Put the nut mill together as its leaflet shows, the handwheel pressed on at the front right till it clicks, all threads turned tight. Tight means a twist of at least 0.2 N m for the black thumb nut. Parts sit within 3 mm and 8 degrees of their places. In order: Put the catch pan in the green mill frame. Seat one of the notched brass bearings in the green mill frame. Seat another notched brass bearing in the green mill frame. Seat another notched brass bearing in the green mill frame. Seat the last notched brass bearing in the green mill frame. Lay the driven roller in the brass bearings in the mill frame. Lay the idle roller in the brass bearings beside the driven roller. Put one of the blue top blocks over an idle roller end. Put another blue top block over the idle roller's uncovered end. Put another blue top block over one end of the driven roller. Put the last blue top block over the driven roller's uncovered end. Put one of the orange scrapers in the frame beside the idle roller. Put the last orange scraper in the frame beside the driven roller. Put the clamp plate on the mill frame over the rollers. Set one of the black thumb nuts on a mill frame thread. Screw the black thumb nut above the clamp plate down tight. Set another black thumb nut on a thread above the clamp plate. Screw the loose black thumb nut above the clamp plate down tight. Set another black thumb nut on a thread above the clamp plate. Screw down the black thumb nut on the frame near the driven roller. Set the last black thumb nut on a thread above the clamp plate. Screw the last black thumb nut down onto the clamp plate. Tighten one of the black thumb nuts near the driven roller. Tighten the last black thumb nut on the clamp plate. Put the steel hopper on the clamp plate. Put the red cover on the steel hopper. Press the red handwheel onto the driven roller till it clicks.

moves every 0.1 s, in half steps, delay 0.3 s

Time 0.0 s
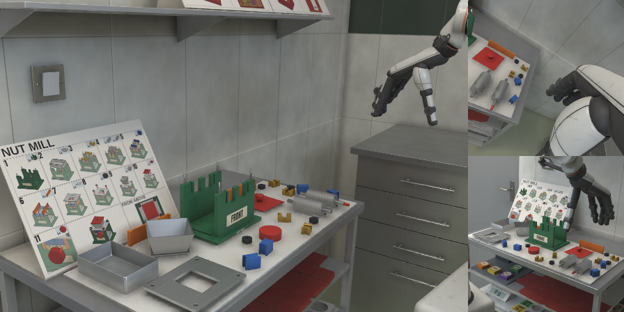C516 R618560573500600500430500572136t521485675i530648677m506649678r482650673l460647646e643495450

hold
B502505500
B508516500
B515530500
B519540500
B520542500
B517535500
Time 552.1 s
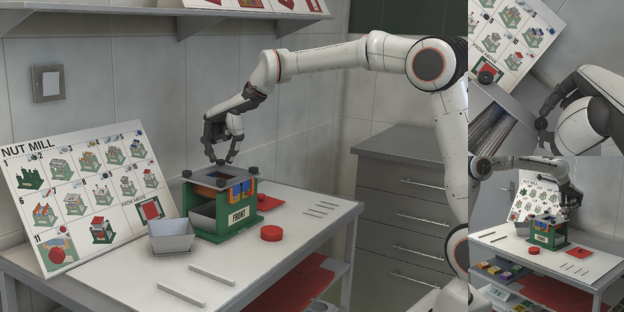C516 R494590564498600502413497550008t514549674i527593678m510564589r486561579l468560572e598517476

R500502500i495505500m499498516
R500502500502500501500t504504500
Rt502499500
R501502498500510500500t502509497i501490498m500500499r500501498l500500499
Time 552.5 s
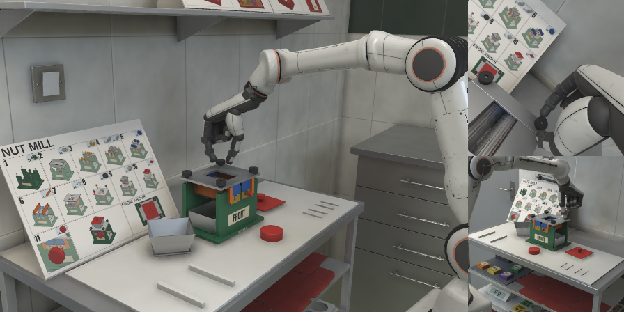C516 R494591564498600502413497550010t519548676i524596678m509561599r486557588l469556580e598517476

R501502498500524500500t503522492i503476494m500500496r500500496l501500496
R499502496500534500500t505535486i505465488m500500495r500500496
R497500497500538500500t505536485i504468488m500500495r500500496l501501496
R497500497500536500500m500500496r500500496l501501496
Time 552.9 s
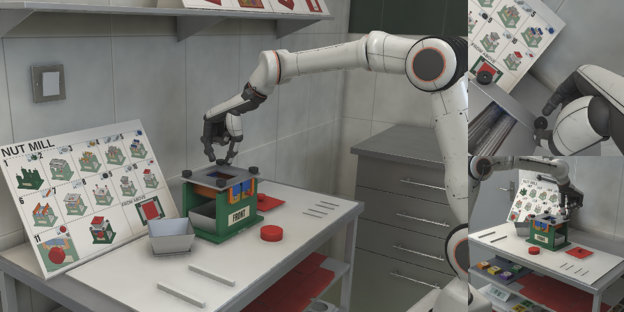C516 R494591564499600503416497554007t521549676i522594677m509562604r486557593l470556584e598516475

R499500497503536499500t508535485i505470489m500500496r500500496
R499500497503538499500m500500496r500501496l500501497
R500500500502538501500t511535485m500500496r500501496l500501497
R500498500500538500500m500500496r500501496l500501497
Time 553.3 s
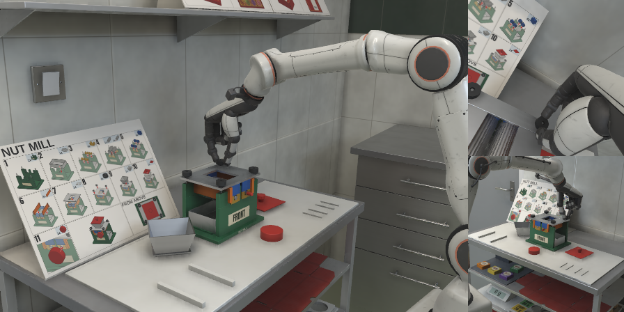C516 R493591564499600502433498575003t516552675i522590676m509562598r486557587l470556579e597516473

R500498500501538498500t514535486m500500496r500501496l500501497
R500498500501532498500
R502498501503520499500t517535486i503472489m500501497r499502498l500501498
R504498501501512498500
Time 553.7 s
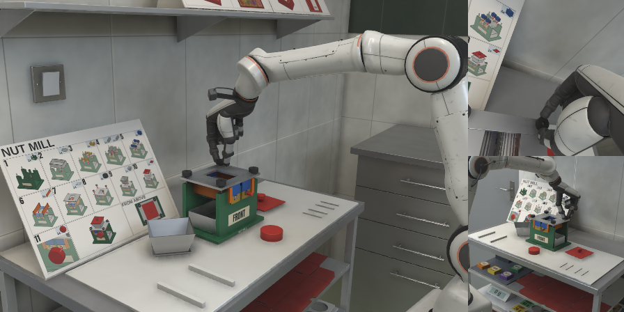C516 R493591563500600502457498590002t513553674i524589676m509562593r486558583l470558575e594517472

R504498499501510498500t520535485m500502498r499502499l500501499
R502498501500510500500
R502498501500510500500
R502498501500510500500t521535485r500501499
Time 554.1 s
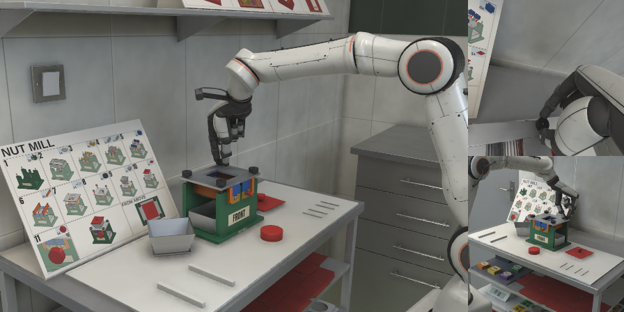C516 R493591563501600503469498595001t512553674i525589676m509563590r486559580l469559573e592518472

R502498501500510500500t522535485i501473489
R503498499500512500500
R503498499500512500500t524535484
R504498499500512500500
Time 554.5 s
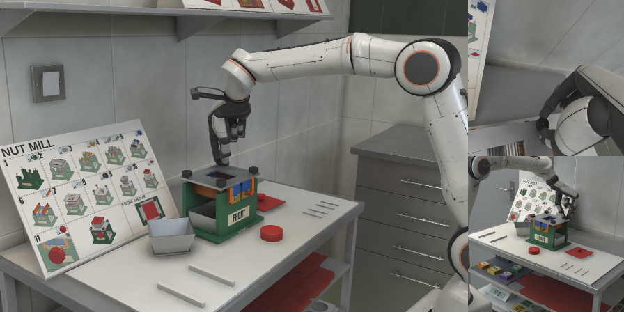C516 R493591564501600503475497597002t511553674i526588676m509564589r486560580l469560572e591518473

R504498499500512500500t526536484
R504498499500512500500
R503498499500512500500
R492498497500512500500t509533486i505472489
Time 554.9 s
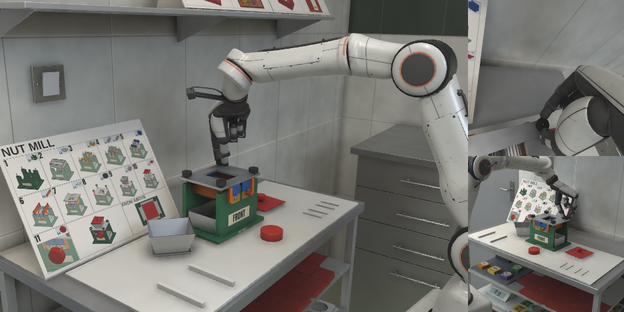C516 R492591564501600503482497598002t511553674i524589676m509564589r486561579l469560572e589519473

R488498498500510500500
R490498498500508500500
hold
hold
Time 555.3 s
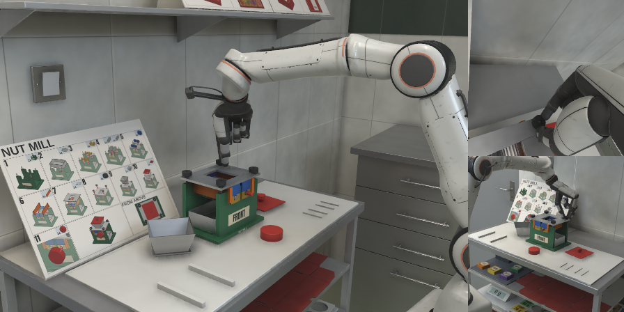C516 R494591564502600503490498600001t516554674i522588676m509564589r486561579l469560572e588520473

Rt509523492i504480493
Rt503507498i501494498
Rt500499500i500501500
R492498497t500499500
Rt501499500i500501500
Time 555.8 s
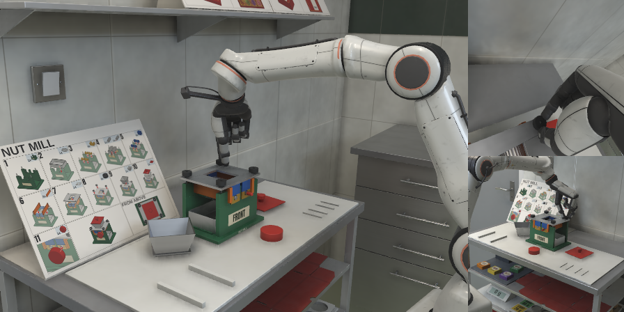C516 R494591564502600503493498600001t514554674i522588676m509564589r486561579l469560572e587520474

Rt502499500i500501500
R499496497499496502500t503500500
R501494498501488503500
R504492499502478501500t503501499
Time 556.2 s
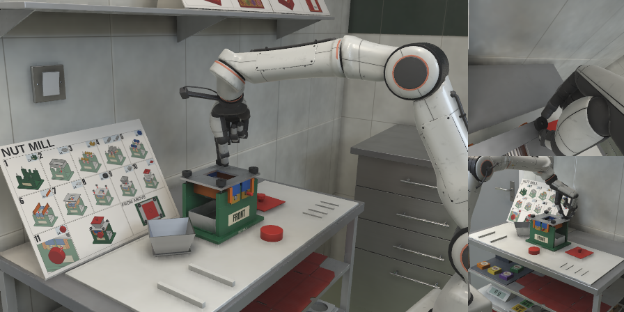C516 R493591564502600503493498600005t512551674i522591676m509564589r486561579l469560572e586520474

R504494499500460500500t503501499i500498499
R504496499500444500500t503502499
R504498499499440502500t508496502i500504501m500498517r500496514l501496512
R506496500499440502500t507501501i501499501m500498515r500497512l501496511
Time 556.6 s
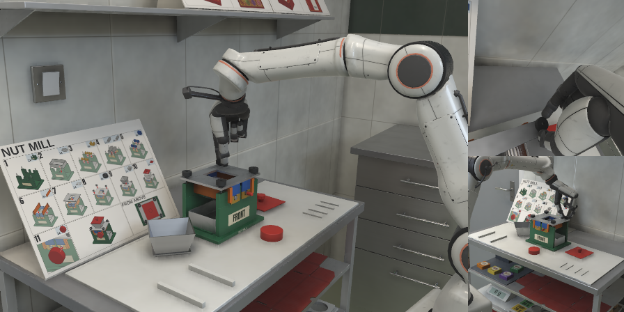C516 R493591564502600503480497598007t514550674i522592676m509564589r486561579l469560572e590518473

R506498500499444502500t506509499i502492499m500499508r500499507l501498506
R506498502499446504500t502513496i502483496m500500496r500501496l501501496
R504496501499448504500t500489501i499500501m500500503r500500503l501500502
R504496501499448504500t499486502m500499505r500500503l500500502
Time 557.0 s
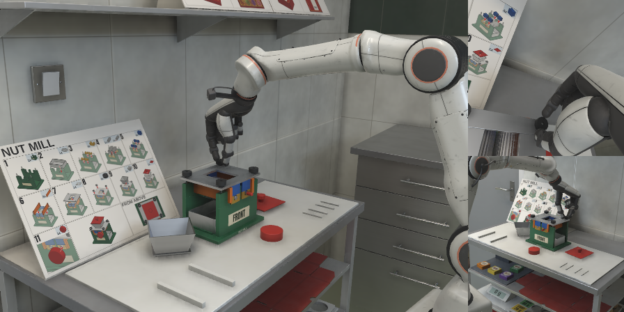C516 R493591564502600503440498580008t521549675i522594677m509562603r486557591l469555582e596516473

R504498501499448502500t497485502i499502502m500499505r500501504
R504498499499450502500t499495501m499501502r500500502l500500502
R503498499499458504500t499501500r500499502
R503498499499470504500t500504500
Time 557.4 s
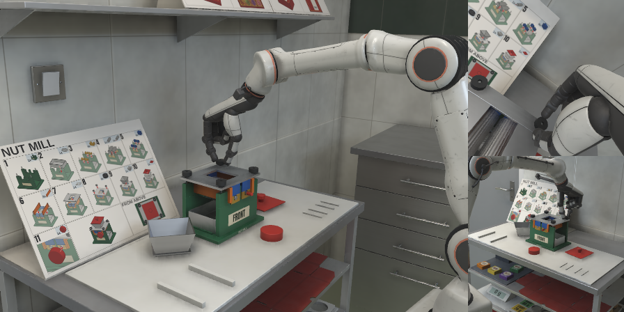C516 R494590564500600503414498551015t522540676i522593678m509561604r486558592l470556583e597517477

R502500501497484501500i500499499
hold
Ri500499499
hold
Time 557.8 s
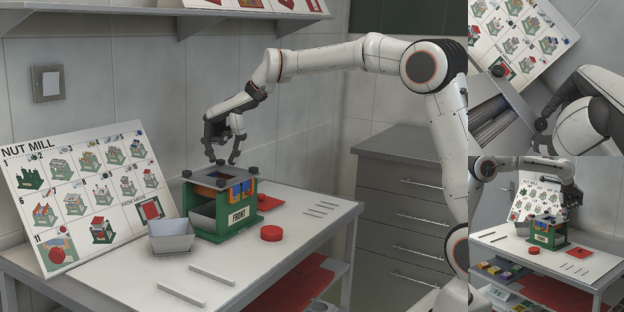C516 R494590564498600504403497526017t521539677i521594679m509562605r486557594l470556584e596519481

Rt500504500i501496500
R503500499t500506500m499500500
R503502497497502501500i501499500
Rt500505500i500501500
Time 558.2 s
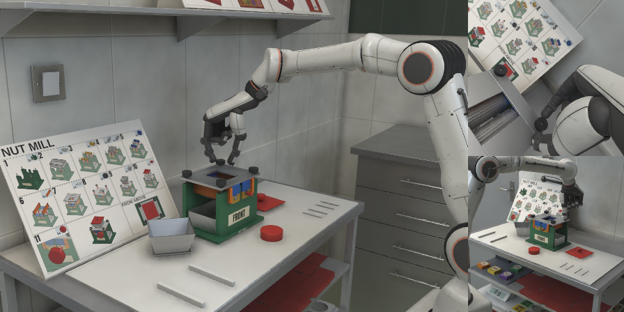C516 R494590564498600503403497525015t521541677i522592678m509562605r486557594l470556585e596519481

R503502499500506500500t500505500
R501502498500518500500t500505500
R501504496500530500500t500506500
R501504496500536500500t501503499i500497499
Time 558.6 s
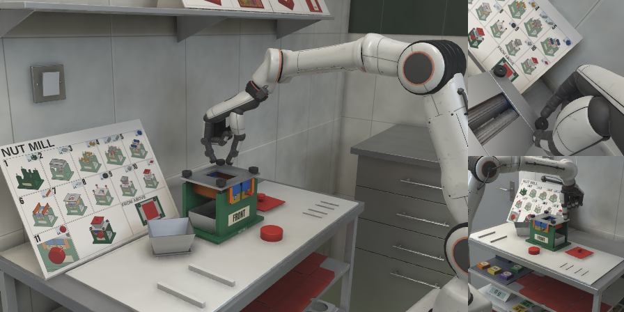C516 R494591564497600502404497527009t521547677i523593678m508562606r486557594l470556585e596519481

R499504496500538500500t503516494i502482495m500500497r500500497l501500498
R499504496502538501500t506530488i504468489m500499495r500500496l501500496
R499502496502538501500t508539483i506461484r500500496
R501502496500538500500m501500495r500500496l501501496
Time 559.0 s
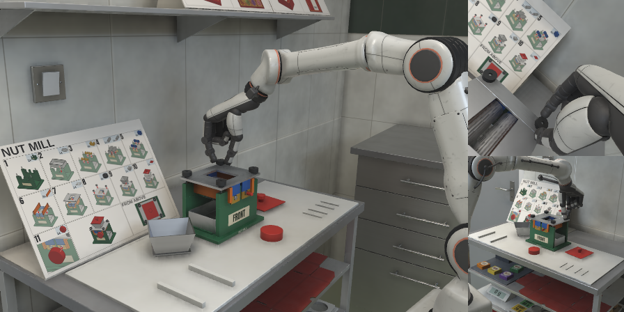C516 R494591564498600501414498550006t518550677i523592678m508562605r486557593l470556584e598517476

R501500496501538498500t512538484i507463485m501500496r500500496l501501496
R499500496503538499500m501500496r500500496
R499500496502534501500m500500496r500501496l500501497
R499500496500524500500t513537484m500500496r500501496l500501497
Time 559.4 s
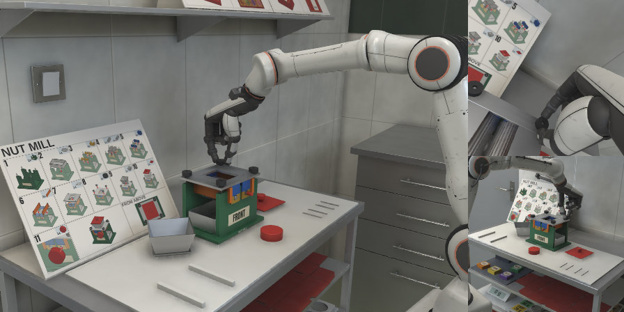C516 R494591564499600502431498572003t515552676i521590678m509562599r486557588l470557579e598516473

R497500497501514498500m500500496r499501496l500501497
R499500497501510498500t514537484m500500496r499501496l500501497
R499500496500508500500
R499500496500508500500t515537484m500501497r500502498l500501498
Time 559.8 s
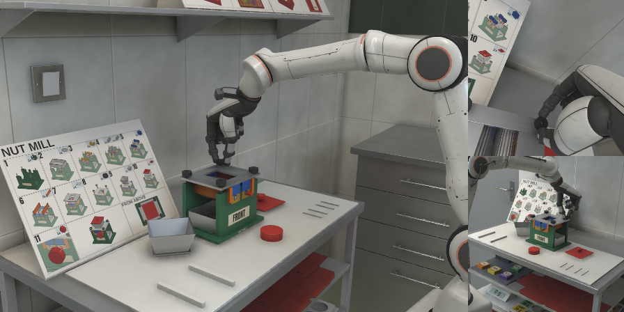C516 R494591564499600503446497584002t515552675i527589678m509562594r486558583l470558575e596516472

R499500496500508500500
R499500496500510500500t516537484m500502498r500502499l500501499
R499500497500510500500
R499500497500510500500t518537484r499502499
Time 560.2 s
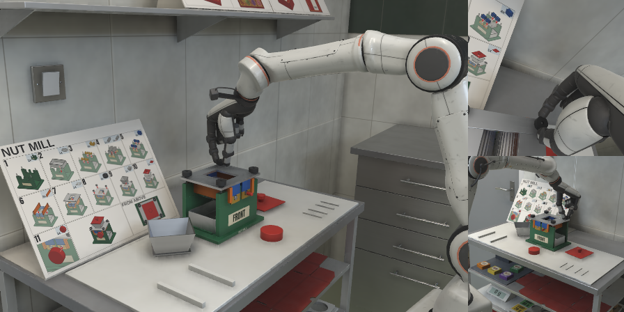C516 R494591564499600503451497587002t515552675i527589678m509563590r486559580l469559572e596516472

R499500496500510500500
R499500496500508500500
R499500497500510500500t520537484
R499500497498510499500
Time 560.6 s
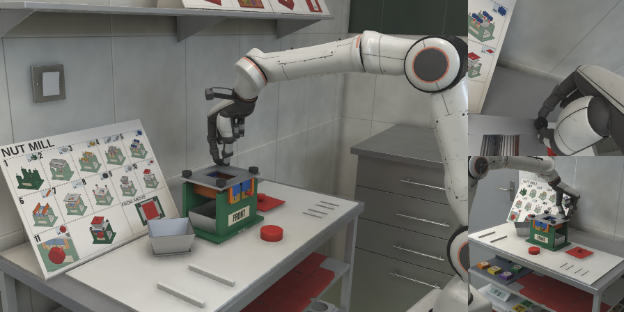C516 R493591564499600503458497590003t515552675i528588678m509564589r486561579l469560572e595516472

R499500497500510500500
R499500497500510500500t521538483
R499500496500510500500
Rt523538483
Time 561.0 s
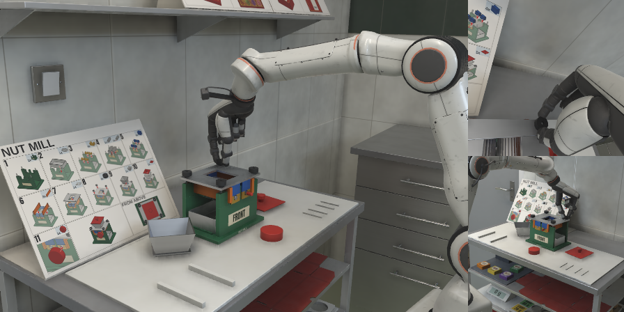C516 R493591564499600503463497593003t515552675i528588678m509564589r485561579l469560572e594517472

hold
hold
Rt516526491i498475491
Rt504506498i499494498
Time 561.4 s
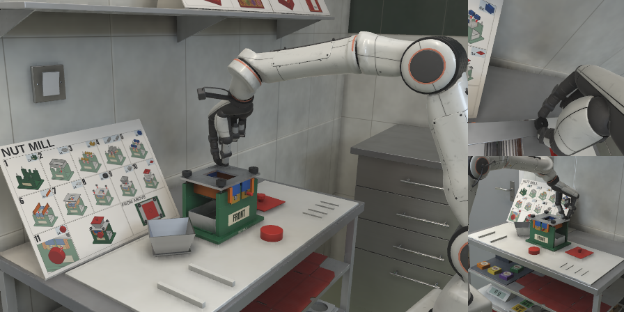C516 R493591564500600503467497594003t515552675i528588678m509564589r485561579l469560572e593517472

R501498498t500499500i501500500
Ri503501500
Rt501498500i501501500
Rt501498500i500502500
Rt501496500i500503500
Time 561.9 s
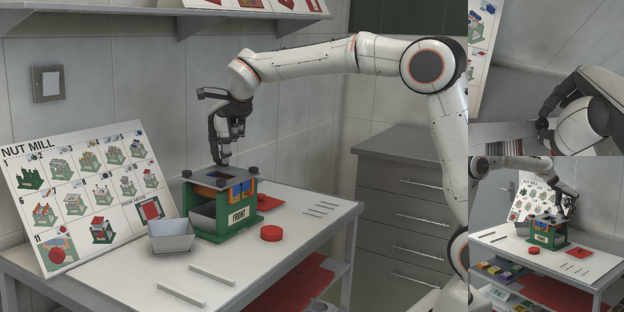C516 R493591563500600503467497594006t514550675i528590678m509564589r485561579l469560572e593517472

Ri501503500
R503498499500498500500t501497500i500501500
R504496499500490500500t501498500i500498500
R504494499500480500500t501498500i499496500r501500500l499500500
R506494500500462500500t502498501i499497500m500499502r501499502l500499502
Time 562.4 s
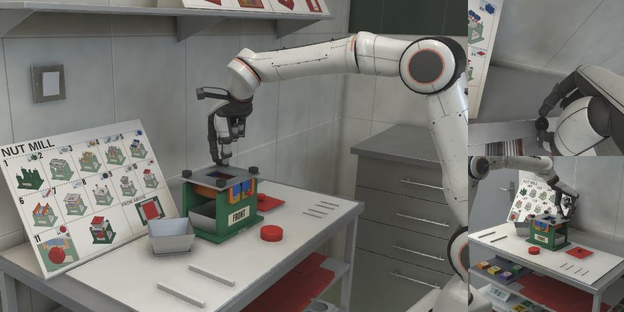C516 R493591563500600503467497594011t515547675i529594678m509564589r485561579l469560572e593517472

R506496500500448500500t502496501i498498500m500498506l500499502
R506498502499446502500r500499502
R504498499499448502500i498497499r499499503l501500502
R504498499499450502500
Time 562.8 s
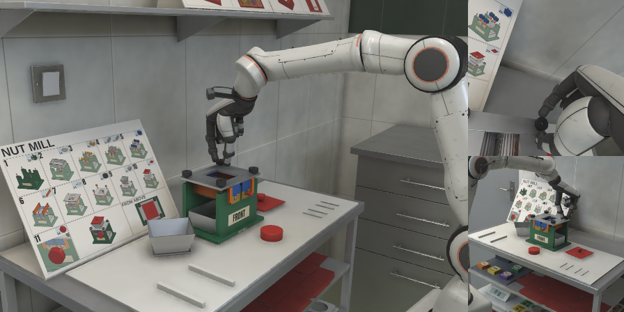C516 R493591564500600503443498582012t517544676i527592679m509563591r486560581l468559573e596516472

R504498499499448502500i499496499l501500502
R504498501499450504500r500500501l501499501
R504496501499460504500i500495499
R504498499497470501500i500495499
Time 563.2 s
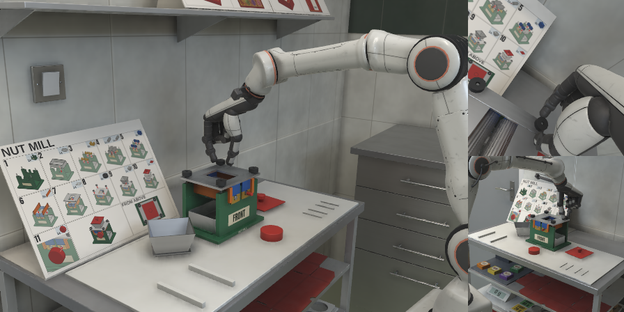C516 R494591564499600503416498555014t517542676i525593679m509562595r486559584l469559575e598516475

R503498499497484501500
hold
Ri501495499
hold
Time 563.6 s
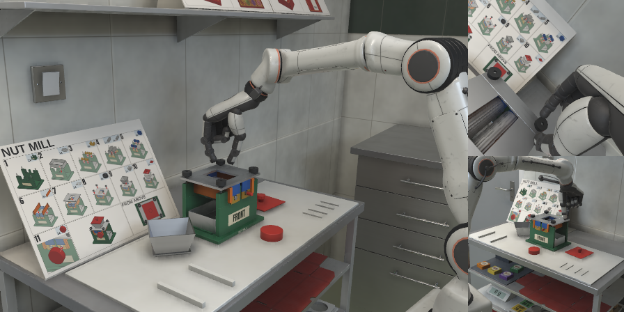C516 R494590564498600503406497534013t517542676i525591678m509562595r486559584l469558576e597518479

Rt504503500i497499499m500500511r500498510l501498509
R505500498t504505501i496501500
R505502498
R504502499t501504500i499500500
R504502501500504500500t501506500
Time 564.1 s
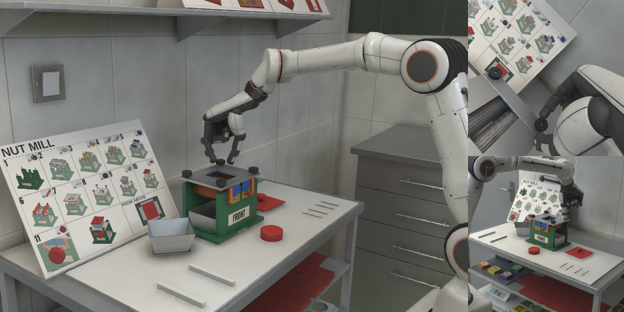C516 R494590564497600502406497534012t519543676i523591678m509561601r486558589l470556581e597518479

R502504501500516500500
R503504499500530500500t500505500
R501504496500536500500t501508497i501490497m500500499r500500499l500500499
R499504496500538500500t504522492i504475493m500500496r500500496l500500496
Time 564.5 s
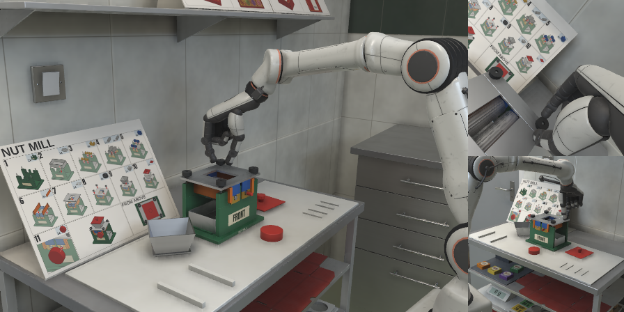C516 R494591564497600502407497537008t521549677i522593678m509562606r486557594l470556585e597517478

R499504496500538500500t506534485i506462486m500499495l501500496
R499502496500538500500t507537484i506461484m500500495r500500496l501501496
R499502496503538499500t508537484i507462484m500500495r500500496l501501496
R499502496503538499500m500500496r500500496
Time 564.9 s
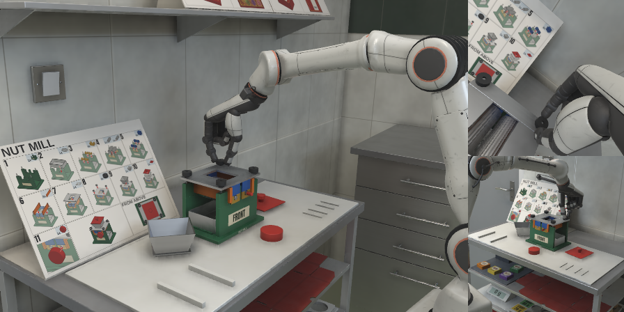C516 R494591564498600502419497559005t519551676i522592678m509562603r486557592l470556583e598516474

R496500494501538498500t508536484i497462483m500500496r500501496l500501497
R501500498500536500500t512536484i507463485m500500496r500501496l500501497
R503500499502524501500
R503500499503514499500t515537484m500500496r500501496l500501497
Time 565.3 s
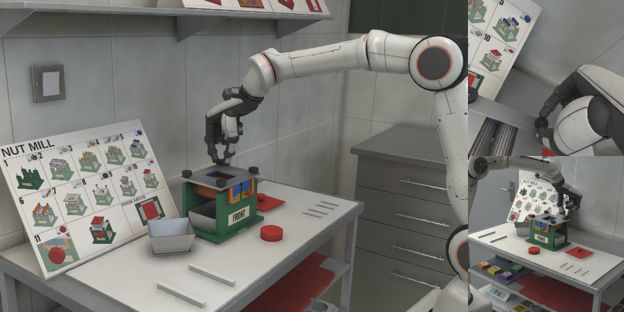C516 R493591563499600503439497579003t516552676i521590678m509562598r486557587l470557578e597516472

R497500497501510498500t513536484i499463484m500500496l500501497
R495500496500510500500
R498500495500508500500t513536484i497463484m500501497r499502498l500501498
R496500494500508500500t514537484m500502498
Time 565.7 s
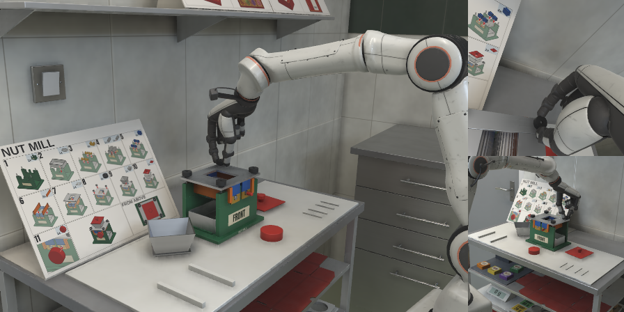C516 R494591564499600503453497588002t518553676i531589678m509562593r486558582l469558575e596516472

R495500496500508500500
R497500497500508500500t517537484r500502499
R499500497500508500500
R499500497498510499500t520537483i500464484
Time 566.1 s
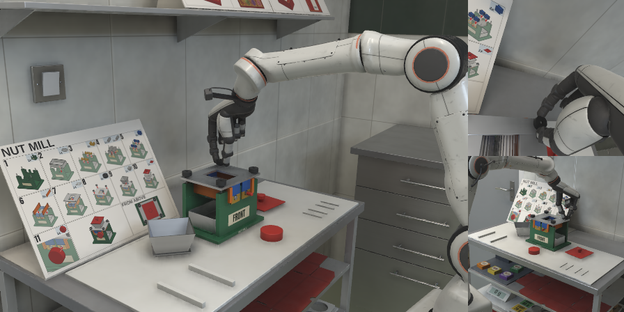C516 R494591564500600503460497591002t516553675i529589678m509564589r486560580l469560572e595517472

R499500497498510499500
R499500497500510500500
R503500497500512500500t524539483i506467487
R504500495500512500500
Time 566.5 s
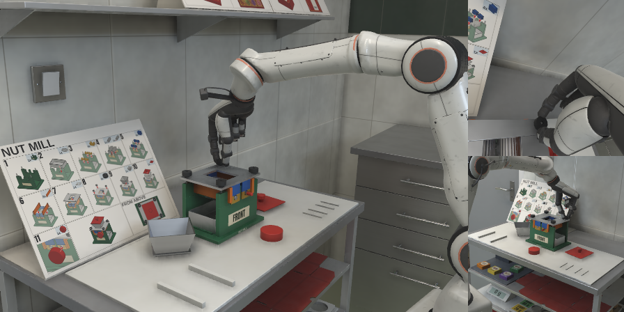C516 R493591564500600503465497594003t515552675i524589678m509564589r486561579l469560572e593517472

R500500494499512502500
R491500495499510502500t506536484i503464485
R488500493500506500500
R488500493
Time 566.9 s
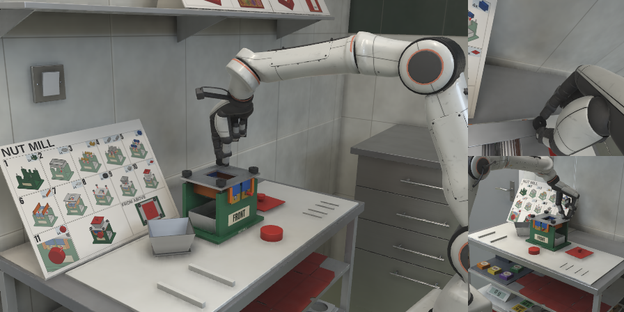C516 R495591564501600503472497596002t521553676i525589678m509564589r486561579l469560572e593517472

hold
Rt513534485i492468485
Rt510525491i491471487
Rt503507498i494492497
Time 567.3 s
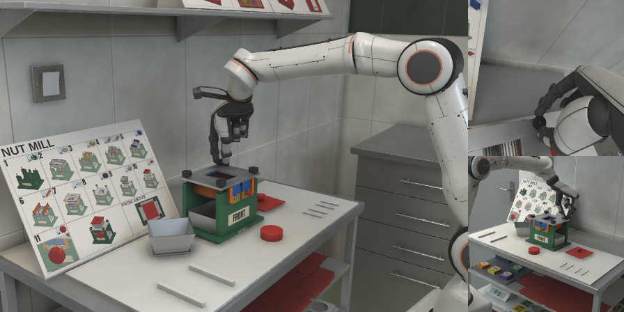C516 R494591564501600503476497597000t514554675i537586678m509564589r486562579l469560572e591518472

Rt502497501i499508502
Rt505497501i503507502
Rt504497501i503507502
Rt502497500i501505501
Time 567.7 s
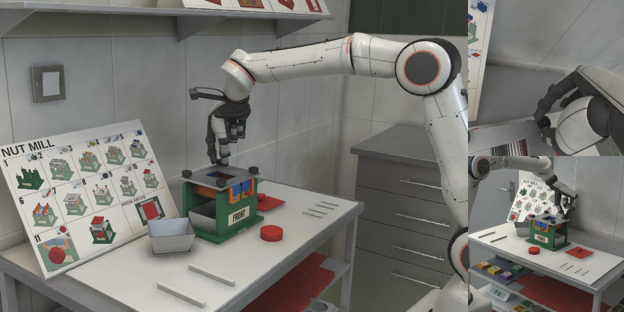C516 R492591562501600503475497597000t509555674i534581676m509564589r486562579l469560572e591518472

Rt504493501i498507501m500499505r500499502l500499502
Rt505491501i496506501m500498506
R503498499500498500500t505491501i495503500m500499505r500499502
R503496499500488500500i496498500r500499502l501499502
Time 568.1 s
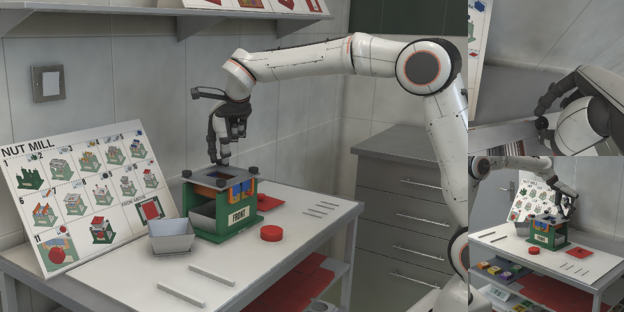C516 R493591563501600503476497597004t513551675i538589678m509564589r486561579l469560572e591518472

R504494499500474500500t502495501i498496500r500499503
R506496500500458500500t501498500i498496500m500500501l501500502
R506496500499446502500t501499500i496499499m500499505r500498506l501498504
R506496500501442503500i496499499r500498504
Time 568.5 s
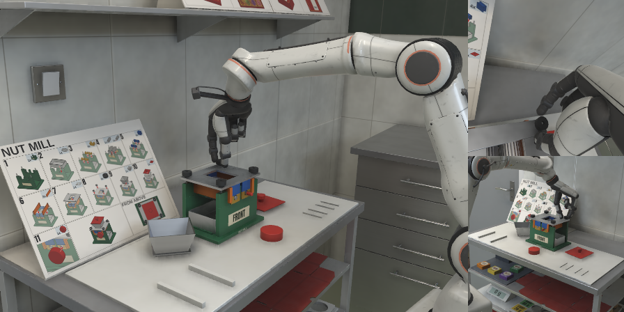C516 R493591563501600503469498595014t518542676i532592679m509563595r486560582l469558575e593517472

R504496499501446503500i497498499r500500503
R504496499499448502500t500501500i497497499r500500501l500500502
R504496501499452504500i497496499
R504496501499460504500i498495499
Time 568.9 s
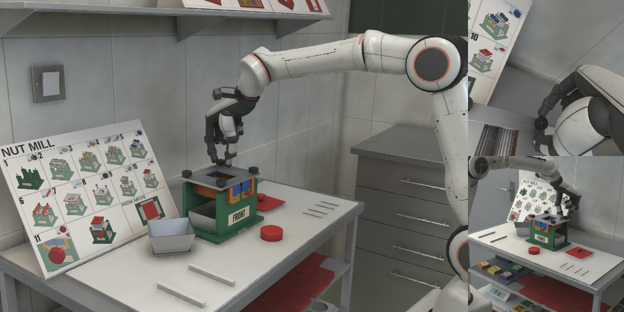C516 R494591564500600503435498576015t519541676i528593679m509562599r486558588l469556579e597516473

R504496499499474504500i500494499
R503496499
Ri501493499
Ri501493499
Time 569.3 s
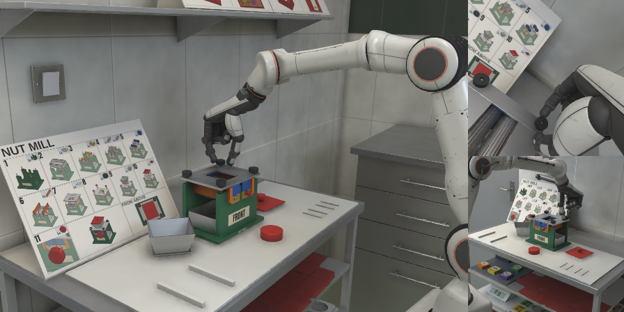C516 R494591564499600503414497552015t519541676i525593679m509562600r486558589l469556580e598517476

Rt502499501i499495499m499500506r500499505l501499504
R501498496500500500500t502503501i496499499
R502500494i496500499
Rt501505500
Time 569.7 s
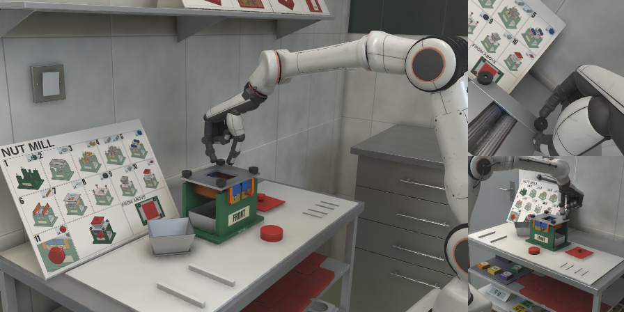C516 R494591564498600502413497550014t519541676i525592679m509562601r486558590l469556581e598517476

Rt500505500
R501502498500510500500t501505500
R501502498500526500500t501505500
R501502498500536500500t501505500
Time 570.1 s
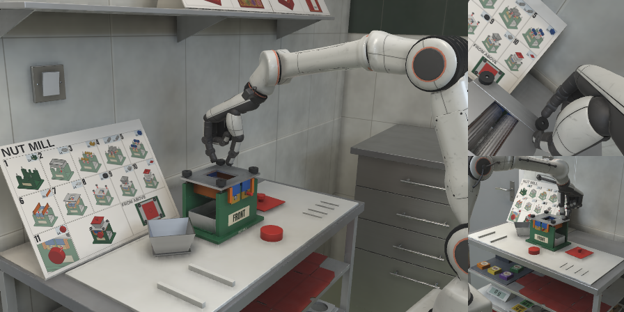C516 R494591564498600503413497550011t521545677i522594679m509562606r486557593l470555584e598517476

R501502498500538500500t501504500
R499502496503538499500t500502500i500498500
R499502497503538499500t502509497i501488497m500500499r499500499l500501499
R499502497502536501500t505523491i504474492m500500496r500500496l500501497
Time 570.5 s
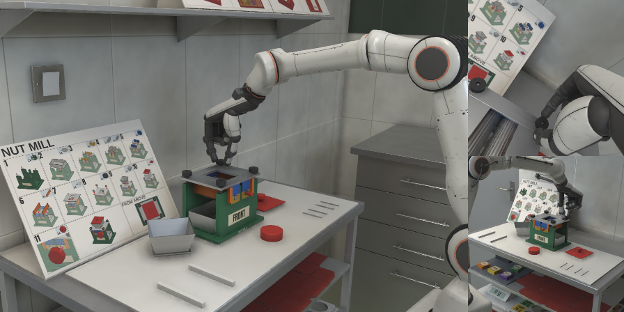C516 R494591564499600502427498568007t520550677i522593678m509562606r486557593l470555584e598516473

R501502498500538500500t506536484i506462485m500499495l501501496
R501500498501538498500t507537484i506463485m500500495r500500496
R501500498501538498500i507463485m500500495r500500496l501501496
R503498499503530499500t511536485m500500496r500500496
